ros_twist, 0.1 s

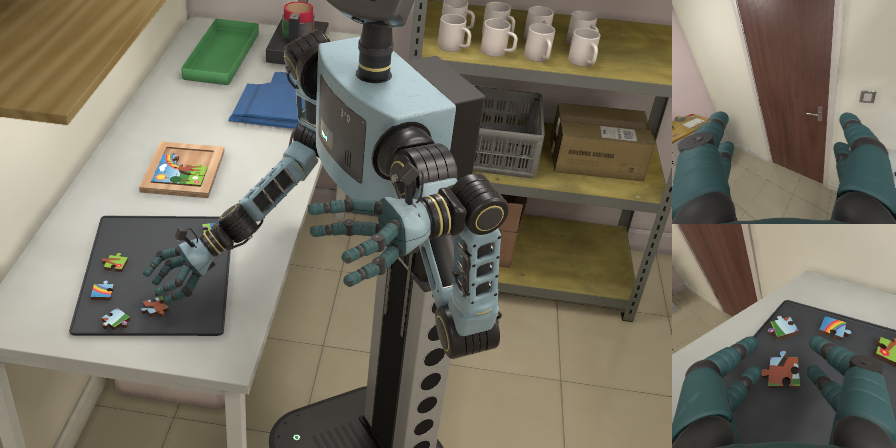R 458 -170 68, 87 5 -49, 6 -100 0, 52, tips 19 -35 131, 19 34 131, -19 34 131, -19 -34 131. L 361 471 627, 99 -8 -7, -9 -99 -12, 112, tips 19 66 131, 19 -66 131, -19 -66 131, -19 66 131. Base. Camera 802 1316 1381, -37 -71 -60, -90 43 4

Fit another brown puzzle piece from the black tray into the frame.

right_twist: {linear: {x: -0.002, y: 0.003, z: -0.073}, angular: {x: 0.00, y: 0.00, z: 0.00}}
right_gripper: {position: 0.052}
right_thumb: {thumb_x: 0.000, thumb_y: -0.018, thumb_z: 0.004}
right_index: {index_x: 0.000, index_y: 0.040, index_z: 0.005}
right_middle: {middle_x: 0.000, middle_y: 0.040, middle_z: 0.005}
right_ring: {ring_x: 0.000, ring_y: -0.036, ring_z: 0.005}
left_twist: {linear: {x: 0.000, y: 0.000, z: 0.000}, angular: {x: 0.00, y: 0.00, z: 0.00}}
left_gripper: {position: 0.112}
left_thumb: {thumb_x: 0.000, thumb_y: 0.000, thumb_z: 0.000}
left_index: {index_x: 0.000, index_y: 0.000, index_z: 0.000}
left_middle: {middle_x: 0.000, middle_y: 0.000, middle_z: 0.000}
left_ring: {ring_x: 0.000, ring_y: 0.000, ring_z: 0.000}
cmd_vel: {linear: {x: 0.000, y: 0.000}, angular: {z: 0.00}}
